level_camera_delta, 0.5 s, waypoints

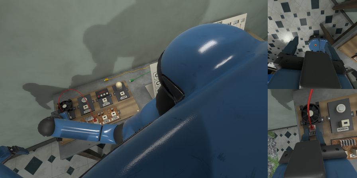R -408 725 278, -24 81 53, 91 0 41, 25. L -566 707 43, 0 100 0, 66 0 75, 94. Base. Head -49 58. Camera 798, 0 84 54, 100 0 0

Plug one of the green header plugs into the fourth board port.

R513400474501501501500 L500500500 B500500500
